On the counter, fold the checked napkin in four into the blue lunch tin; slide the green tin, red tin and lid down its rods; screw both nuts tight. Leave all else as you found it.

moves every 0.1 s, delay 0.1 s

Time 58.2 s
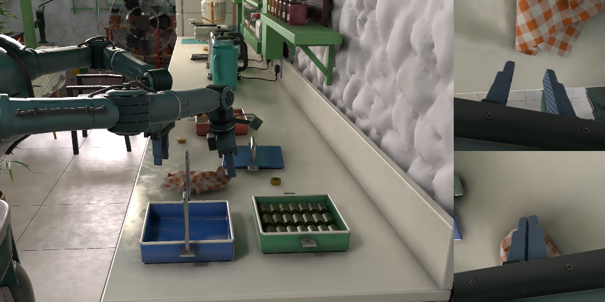C520 R501621548515598513506512401001e450560479 L454618561500600500478500402034e404553617

L505523502
L502521501500498499500
L501517501
L500514500
L500508500
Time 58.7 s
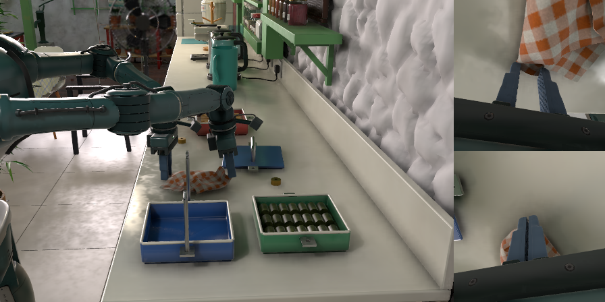C520 R501621548515598513506512401001e450560479 L456629562500600500485500401024e406559615

hold
L499504500500500501490
L499504500500500501490
hold
hold
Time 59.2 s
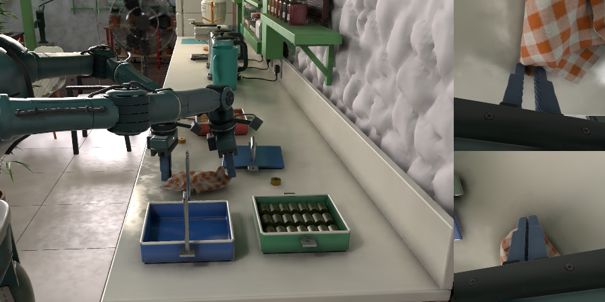C520 R501621548515598513506512401001e450560479 L456630562500600499485500401015e406560615

L499504501500500501493
L499504501500500501493
L499504501501500501493
hold
hold
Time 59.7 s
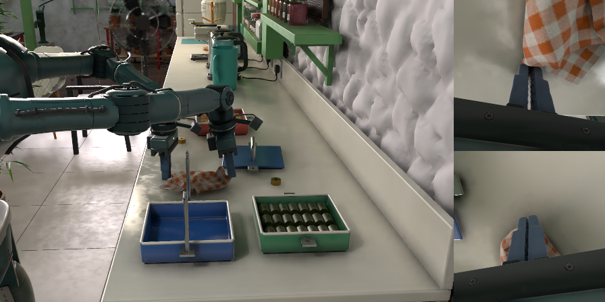C520 R501621548515598513506512401001e450560479 L456630562500600500485500401003e406560615

L499504501500500501495
hold
hold
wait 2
L499495501500500500540
L499486501500500500540
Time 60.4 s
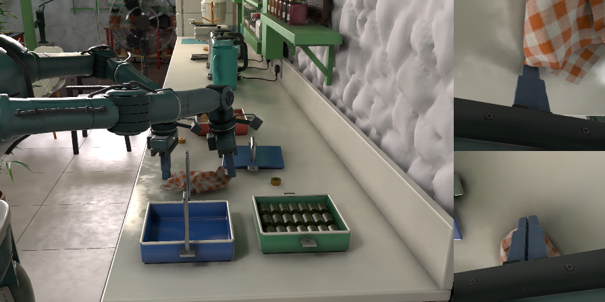C520 R501621548515598513506512401001e450560479 L456630562500600500485500401000e406560615

L499475500500500500540
L496470500500500500540
L496469500500500500533
L496471500
L497482500
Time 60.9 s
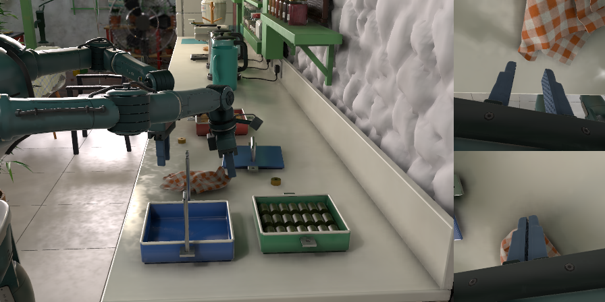C520 R501621548515598513506512401001e450560479 L455616562500600500485500401040e404555617

L499493500
hold
hold
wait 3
L500501499
hold
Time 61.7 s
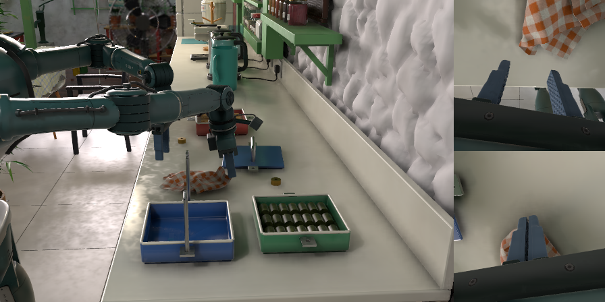C520 R501621548515598513506512401001e450560479 L454613562500600500485500401050e404553617

hold
hold
L501506500500500500460
L502513500500500500460e502503498
L503516500500500500460e503503498
L503515499500500500461
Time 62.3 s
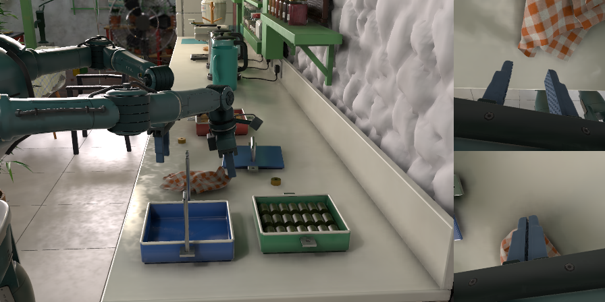C520 R501621548515598513506512401001e450560479 L454616562500600500485500401039e404553617

L503515499
L502517499
L501518500
L500519500
L500518500
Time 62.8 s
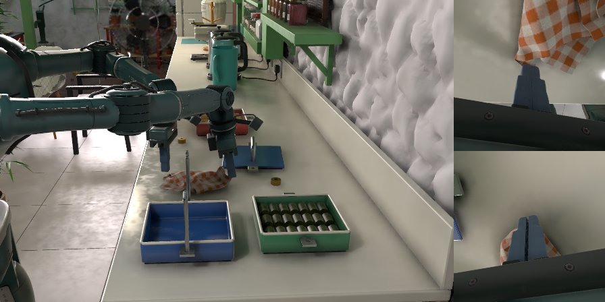C520 R501621548515598513506512401001e450560479 L456625562499600500485500401000e406557615

L501514502
L501508510
L501503520
L501503526
R500501502 L501503527
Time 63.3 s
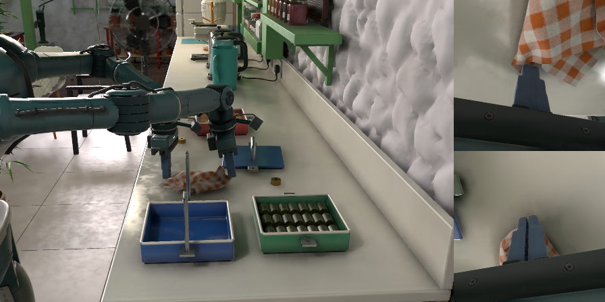C520 R501621547515598513506512401001e450560479 L456630565500600500485500401000e404559616

R500501503501500500500 L502503527
R500500504 L502503527
R500500506501500499500 L503503527
R500501508502500498500 L504503527
R500501510502500498500 L504503527
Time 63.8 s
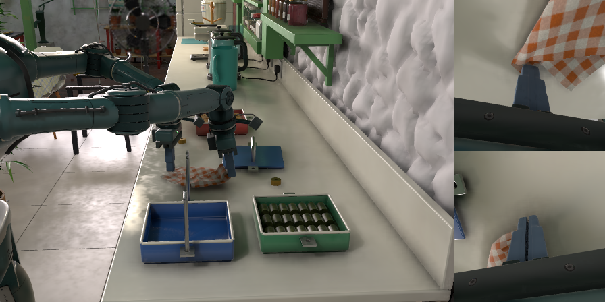C520 R501621549516598514506514401001e450560480 L458630578500600499485499401000e398559621

R500501510502500498500 L505503526
R500500511502499497500 L505503526
R500501511502499497500 L505503527
R500501511503500498500 L505503527
R500501510503500498533 L504503525
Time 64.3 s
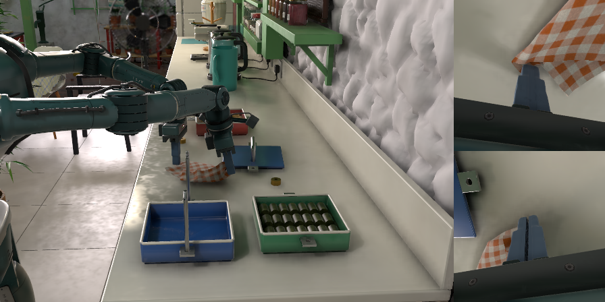C520 R500621554520596518507517402001e449560482 L461630591500600499485499401000e395559623

R501500506 L502503517
hold
hold
hold
hold
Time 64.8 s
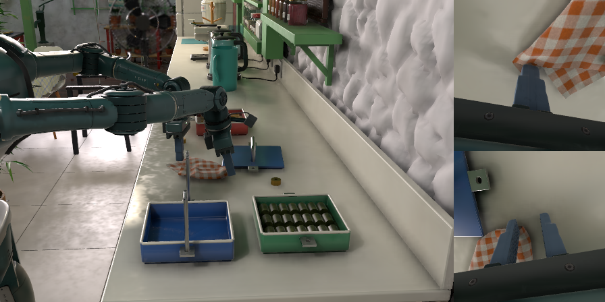C520 R500621557522595521508520402033e448561483 L462630598500600499485499401000e394559624

R500498500 L499501501
R500485500 L499489501
R497471500499501501500 L500475501501500500534
R486469498498503502500 L501469500
R473477496497505504500 L500473500500501500500
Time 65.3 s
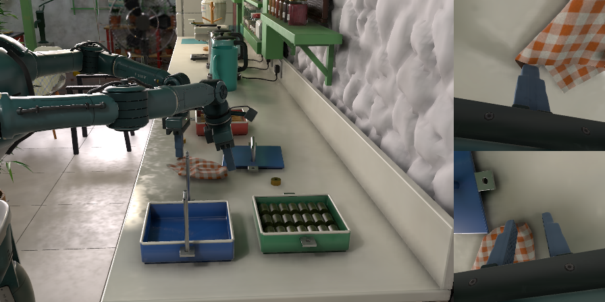C520 R500616557521596520507519402034e449557482 L462625598500600500485500401000e393557624

R463486495496506506500 L500479500
R456493494495507508500 L500484499500502501500
R453499494495508508500 L499488498e501491499
R454504494495508508500 L499491497500502500500
R457509494495507508500 L499495495
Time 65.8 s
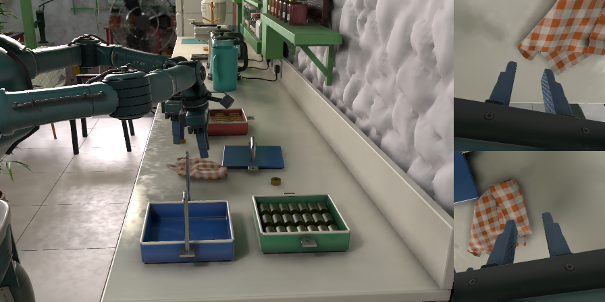C520 R481608554513599511494512401034e452551476 L462614597499600500483500401034e393553625

R459512494495506508500 L499498494500501500500
R460515494495506507500e500503502 L498500493500501500500
R463513495495506507500e499503503 L498500494500501500500
R476508497497504504500e500502502 L499501496
hold
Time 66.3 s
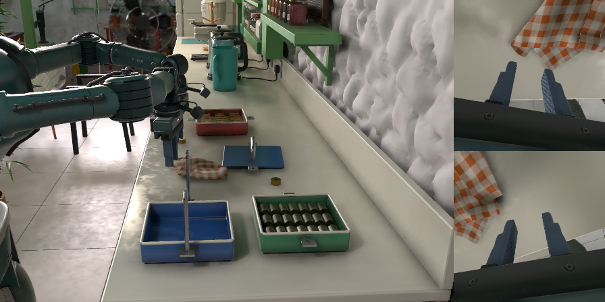C520 R459614551501600501482501402034e452552476 L461613595500600500481500402034e393552624

hold
R500501500
R500500501500499500540 L500500502500500500540
R501502508500496496540 L499503508500497500540
R504504515499493491540 L499506515501492500540
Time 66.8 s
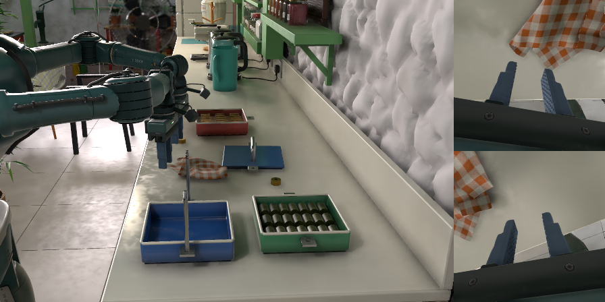C520 R457615551500600500481500402035e452553476 L461613594500600500481500402037e393551624

R504505519498490489540 L499509519501490500540
R504504520498490489540 L499509520501490500540
R505505519499490488540 L499508520501490500540
R505504519499490488539 L499508519501490500538
R504504519499490488500 L499508519501491500500
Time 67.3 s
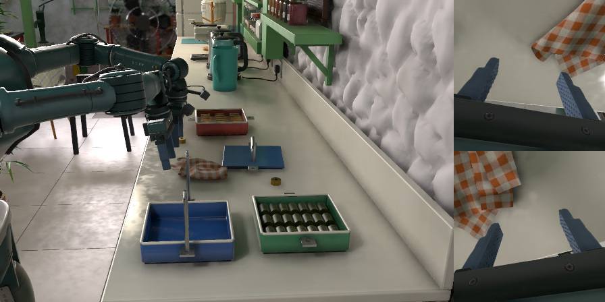C520 R459618560518598499497500400080e447552486 L460617603499600502497502400082e391553626

R504504520499490489500 L499509519501491500500
R504508517499492491500 L499511516501492500500
R503511512499494493500 L499514512501494500500
R501515507500496496500 L500517506
R500518502 L500518503500499500500
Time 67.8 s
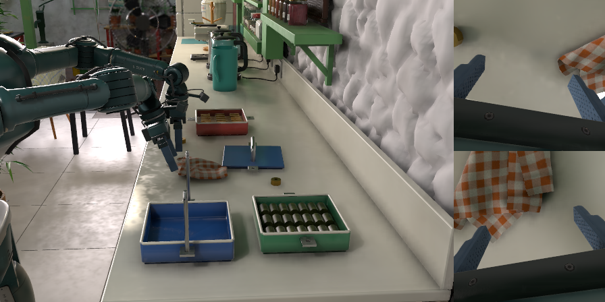C520 R461621569535594501512497401110e440554495 L460623612499600503512503401110e389555627

R500518500 L500516500
R500514500e500513499 L500513500
R500507500e500509501 L500507500
R500502500
hold
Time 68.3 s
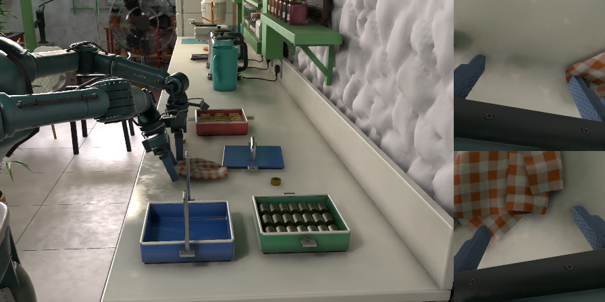C520 R461628569536593502513497401110e440559496 L460629613499600502513502401110e389559626

hold
R499502489 L498503502501499500500
R498502478 L496503503
R498502472 L495503503
R497502472 L495503503
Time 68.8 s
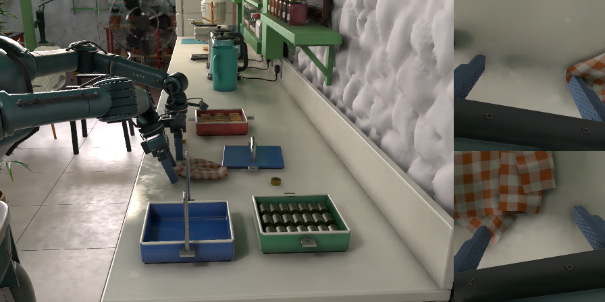C520 R461628566537593503513498401110e443557492 L459629613500600502514502401110e388558627

R497502472 L494503504
R497502472 L494503505
R498502472 L494503504
R498502472 L495503504
R498502472 L494503504
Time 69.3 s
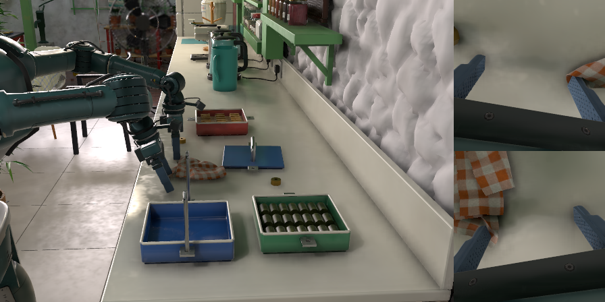C520 R459628552537593504513498401110e450554480 L457629614500600502514502401110e386558628

R497502472 L494503504
R497502471 L494503504
R497502471 L494503504
R498502472 L494503504
R498500474498500501500 L495501504
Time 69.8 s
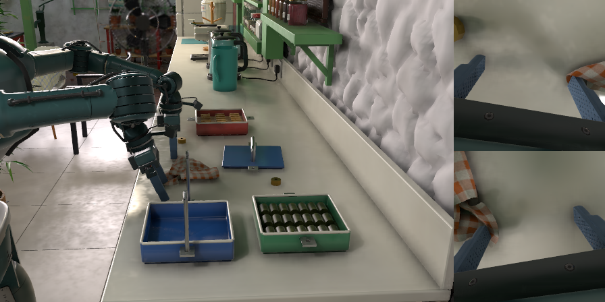C520 R458628538537593504513499401110e455551468 L455629616500600502514502401110e384558629

R499490483498501505500 L496490503
R500479495497501510460 L498480500501501501460
R499477507498503512460 L501477492500503500460
R497483514499504511460 L502482484500505500460
R496489520500505510460 L503487479500506500460
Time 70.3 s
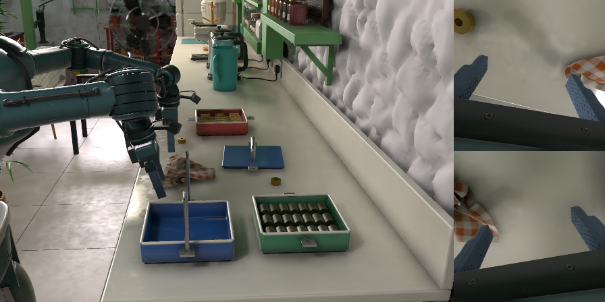C520 R457622532526597501512498401099e456547461 L454623615499600502512503401100e382556630

R496492522501506510460 L503491477499506500460
R495493523501507510460 L503492477498506500460
R495493523501507509462 L502491476498506500462
R496492523501507509500 L503491476499506500500
R496492521501506509500 L503492477499506500500
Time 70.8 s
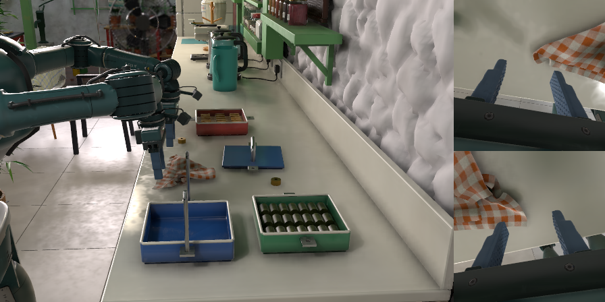C520 R454617543508600500501500400054e454550469 L455618604500600501501501400055e385554628

R498495513 L502496486
R499499505500501502500 L500499495
hold
hold
R498513502501503499500 L498513499500503500500e502501499
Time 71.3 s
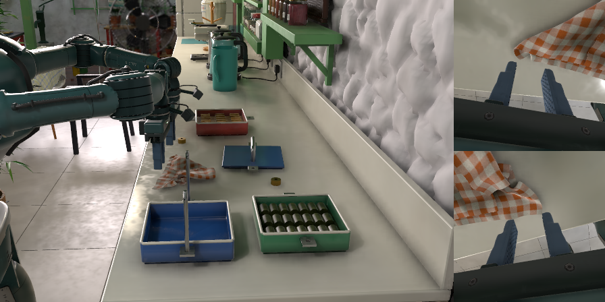C520 R453615549499600500496500400034e452551475 L456615597500600500496500400035e388554627

R496525503500507499500 L497525497500506500500
R495530504500507500500 L496530497500507500500
R496527504500506500500 L497527498500506500500
R497522502 L498521499500504500500
R499516500500502500500 L499516499
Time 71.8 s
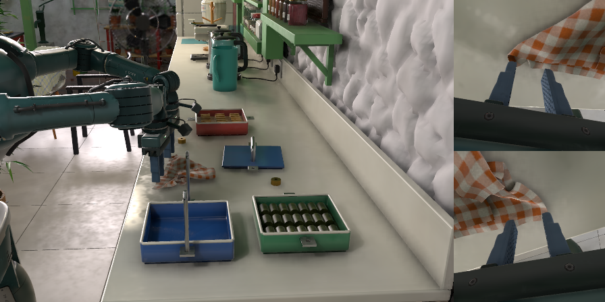C520 R452626551500600500486500401034e451557477 L454626596500600500487500401035e388557627

R500508500 L500509500
hold
R500503500
R500503500500500500490 L499504500500500501490
R500503500500500500490 L499504500500500501490
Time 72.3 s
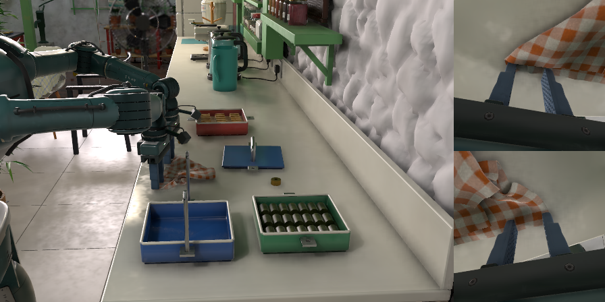C520 R451629551500600500485500401034e451559477 L454630596500600500486500401034e388558627

R500503500500500500490 L499504501500500500490
R500503500500500500490 L500504501500500500490
R500503500500499500490 L500504501500500501490
R501503500500499501492 L500504501500500501492
R501503499499500501494 L499504501500500501493
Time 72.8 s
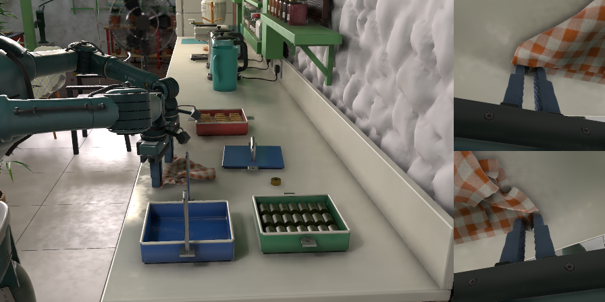C520 R451629551500600501485501401013e451559477 L454630596500600500485500401014e388558627

hold
R500503498499500500500
hold
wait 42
R501502499 L499503501
R501500500 L499501500
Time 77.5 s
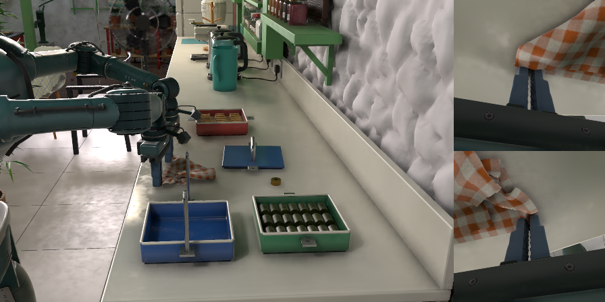C520 R451629551500600501485501401005e451559477 L454630595500600499485499401006e388559627

R500490500499500500495 L499491500
R500478499 L500479500501499500495
R499466497500499500500 L499466499
R498460495500498500500 L496460498500498500500
R497456493499497500500 L495455496500496500500
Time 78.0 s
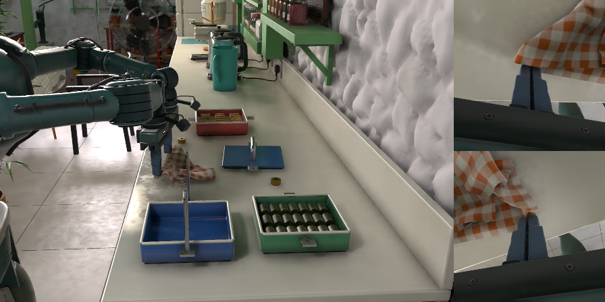C520 R451619551500600501486501401002e452555477 L454620594500600500486500401002e388556627

R496454492499496500500 L494453495501495500500e496481501
R495454491499496501500 L493452494501496500500e497480500
R495454490499496501500 L493452493500496501500e498481499
R495453489499496500500 L492452492500495501500
R494454489499496500500 L491453492501495500500
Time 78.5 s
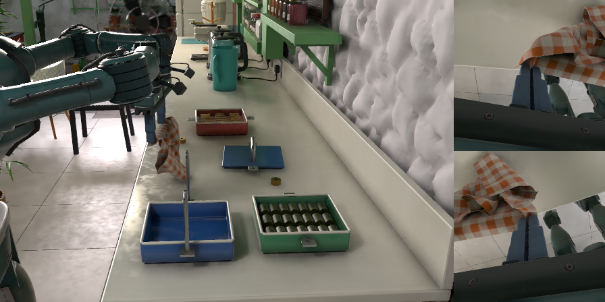C520 R449595547500600501493501400002e452542472 L450596590500600499492499400002e385547628

R493454488499496500500 L489453490501496500500
R492455486499496500500 L488453489501496500500
R492456485499496500500 L488454488501495500500
R492457485499496501500 L487455487500495501500e500479495
R490459482499495501500 L484458484500495501500
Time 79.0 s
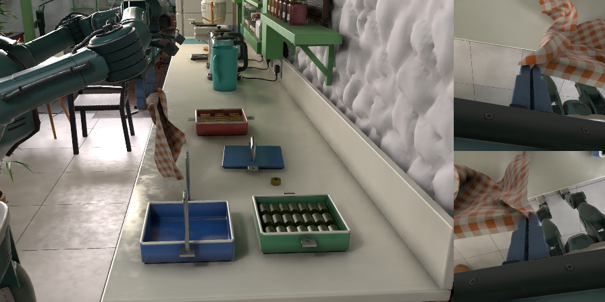C520 R445571541500600501500501400002e451531467 L444572584500600500500500400002e385539626

R490465481500495500500 L483464483501495500500e499479494
R493479486 L488479489501496500500e498485496
R497493494499499500500 L495492497
hold
hold
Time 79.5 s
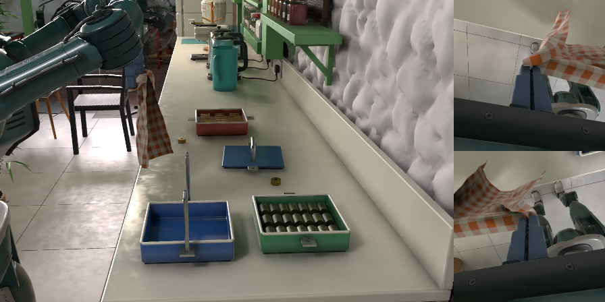C520 R441560535500600501505501400002e450524462 L439561578500600500505500400002e385530624

hold
hold
hold
hold
hold
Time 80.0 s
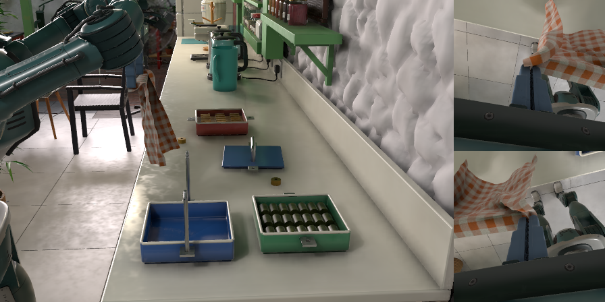C520 R441560535500600501505501400002e449524462 L439561578500600500505500400002e385530624

hold
hold
hold
hold
hold
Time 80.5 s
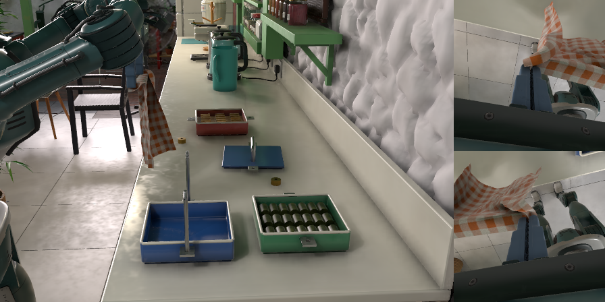C520 R441560535500600501505501400002e450524462 L439561579500600500505500400002e385530624

hold
hold
hold
hold
hold
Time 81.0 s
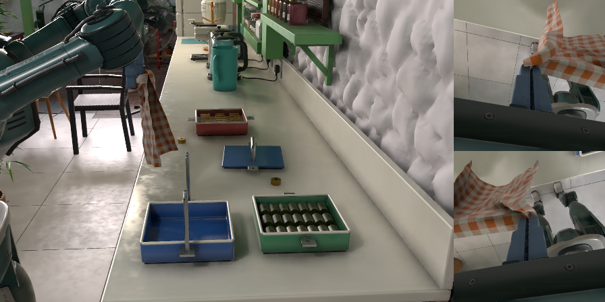C520 R441560535500600501505501400002e450524462 L439561579500600500505500400002e385530624

hold
hold
hold
hold
hold
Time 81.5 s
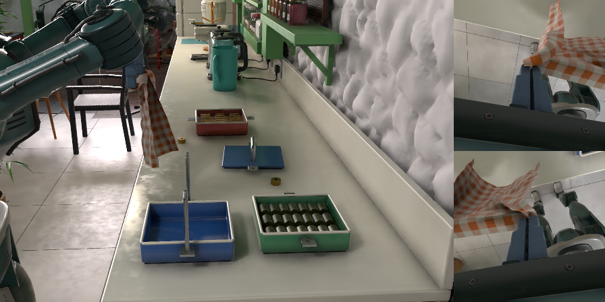C520 R441560535500600501505501400002e450524462 L439561578500600500505500400002e385530624

hold
hold
hold
R490511498 L489510500
R481522497 L480521499
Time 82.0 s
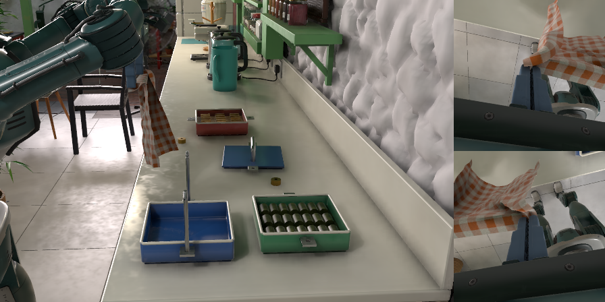C520 R441560535500600501505501400002e450524462 L439561578500600500505500400002e385530624

R480527497 L479526499
R487526497e504508497 L486524499
R501524498e504509497 L500522500
R514522499e505511496 L513521502
R525520500 L524519503
